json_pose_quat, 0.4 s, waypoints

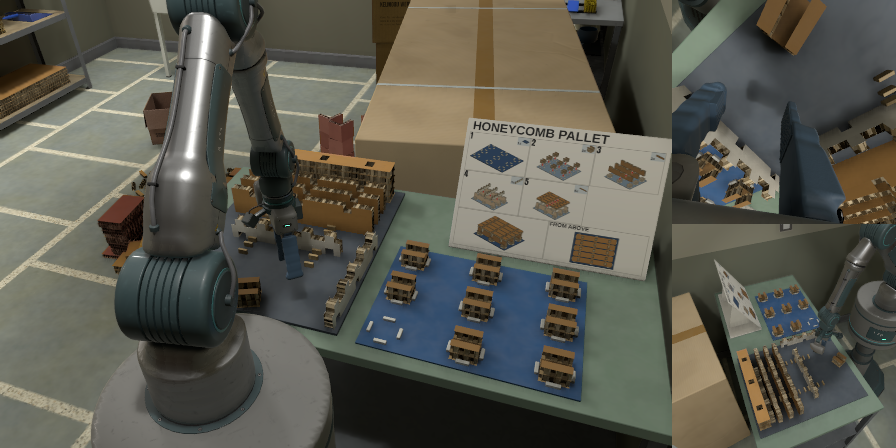R 351 -313 84, 0 0 -100, 96 -27 0, 67. Base. Camera -543 114 872, 69 -43 -58, -56 -83 -5
{"arm": {"position": [0.351, -0.313, 0.084], "rotation": [0.002, 0.797, 0.604, -0.001], "gripper": 0.067}, "base": [0.000, 0.000, 0.000]}

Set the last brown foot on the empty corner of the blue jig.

{"arm": {"position": [0.382, -0.227, 0.075], "rotation": [0.000, 0.876, 0.483, -0.001]}}
